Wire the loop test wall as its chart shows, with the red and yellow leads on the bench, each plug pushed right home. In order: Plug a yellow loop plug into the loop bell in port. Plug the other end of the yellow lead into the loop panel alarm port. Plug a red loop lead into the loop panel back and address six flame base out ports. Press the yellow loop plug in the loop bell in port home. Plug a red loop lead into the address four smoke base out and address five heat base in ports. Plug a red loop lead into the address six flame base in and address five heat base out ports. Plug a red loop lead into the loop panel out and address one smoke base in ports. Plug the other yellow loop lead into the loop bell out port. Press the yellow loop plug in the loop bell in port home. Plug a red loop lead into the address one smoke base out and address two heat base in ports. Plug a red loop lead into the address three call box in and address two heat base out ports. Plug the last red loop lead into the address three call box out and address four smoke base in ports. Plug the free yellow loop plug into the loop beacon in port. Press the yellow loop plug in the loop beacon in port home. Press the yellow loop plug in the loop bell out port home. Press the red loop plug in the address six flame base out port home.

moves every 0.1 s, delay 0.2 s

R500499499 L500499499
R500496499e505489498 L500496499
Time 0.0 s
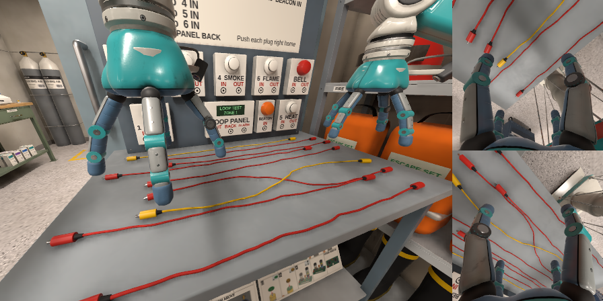C523 R571520328501600500406501467126t500427623i572500623m500572623r428500623e626496292 L482521293500600499594500533126t500573623i573500623m500427623r427500623e412465270 E481523

R500489499e509469497 L500489499e500491499
R501482499e510457496 L500482499e500485499
R501481499e508457496 L500481499e500484499
R500487499e506466497 L501487500e501489501
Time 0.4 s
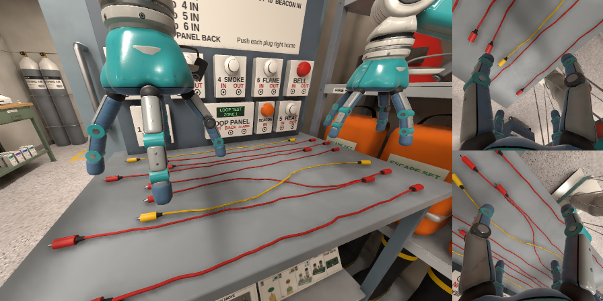C523 R571520328501600500406501467126t500427623i572500623m500572623r428500623e629488291 L481520293500600499594500533126t500573623i573500623m500427623r427500623e412465270 E481523

R500494500e505479497 L501495500
hold
hold
L500498499
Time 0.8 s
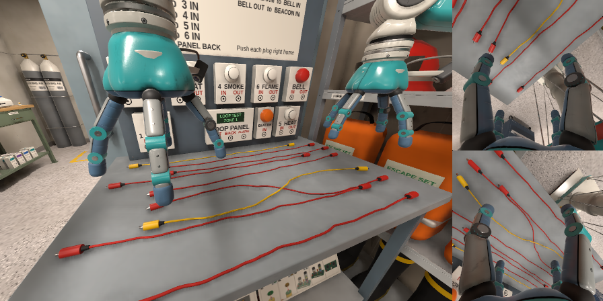C523 R571520328501600500406501467126t500427623i572500623m500572623r428500623e630482290 L482521293500600499594500533126t500573623i573500623m500427623r427500623e413466270 E481523

hold
Lt500500499i499500499m500501499r501500499
Lt500488503i486500504m500514504r514500504
Lt500476506i485500504m500515504r515500504
Lt500476506i484500504m500516504r516500504
Lt500473502i484500502m500516502r516500502
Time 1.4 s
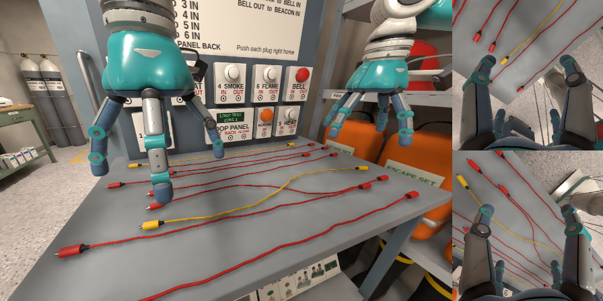C523 R571520328501600500406501467126t500427623i572500623m500572623r428500623e630482290 L481521293500600499594500533112t500562626i564500626m500436626r436500626e413466270 E481523

Lt500470497i484500502m500516502r516500502
Lt500470494i484500501m500516501r516500501
Lt500471489i484500500m500516500r516500500
Lt500473485i484500499m500516499r516500499
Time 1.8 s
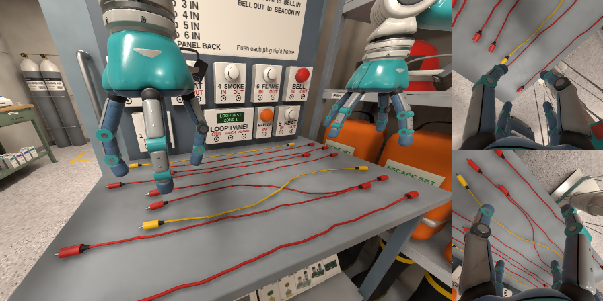C523 R571520328501600500406501467126t500427623i572500623m500572623r428500623e630482290 L481521293500600499594500533058t500526626i546500628m500454628r454500628e412466270 E481523

Lt500476482i485500498m500515498r515500498
Lt500481485i485500497m500515497r515500497
Lt500485487i485500496m500515496r514500496
Lt500487489m500514496r511500497
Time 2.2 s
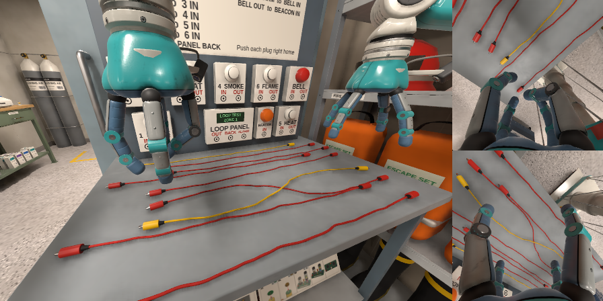C523 R571520328501600500406501467126t500427623i572500623m500572623r428500623e630482290 L481521293501600499594500533009t500495607i528500627m500472627r472500627e412466270 E481523

Lt500488485m500514495
Lt500490484m500514494
L500498498t500494490m500513493
Lt500498493m500513492
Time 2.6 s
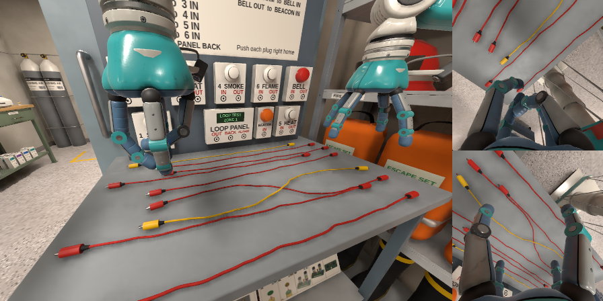C523 R571520328501600500406501467126t500427623i572500623m500572623r428500623e630482290 L481521293501600499594500533000t500479591i517500624m500489621r483500624e412466270 E481523

Lt500499495m500512492
L501498500m500512492
Lm500512491
Lm500511491
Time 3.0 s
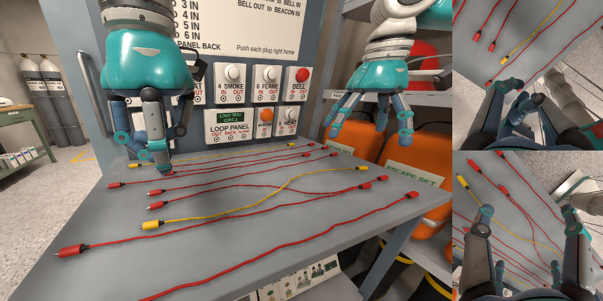C523 R571520328501600500406501467126t500427623i572500623m500572623r428500623e630482290 L482521292500600499594500533000t500479586i517500624m500496616r483500624e412466270 E481523

Lm500511491
L502499497499500498500m500511491
L505499495498501496500t500498499m500510491e498498499
L508498493497501495500m500510491e498497499
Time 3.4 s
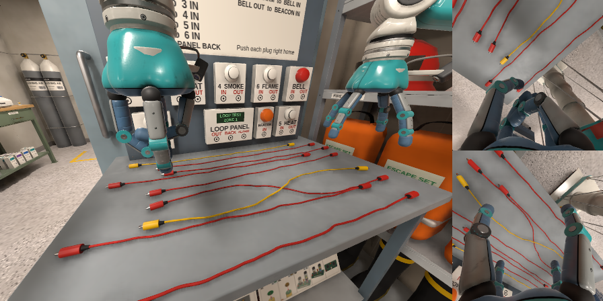C523 R571520328501600500406501467126t500427623i572500623m500572623r428500623e630482290 L482521292502600499594499533000t500479585i517500624m500501611r483500624e412466270 E481523

L510497490496501493500t500498500m500510490e498497499
L513497488494501490500t500498501m500510490e495497498
L516496487493501488500m500509490e496495498
L519493485493500486500m500509490e494493497
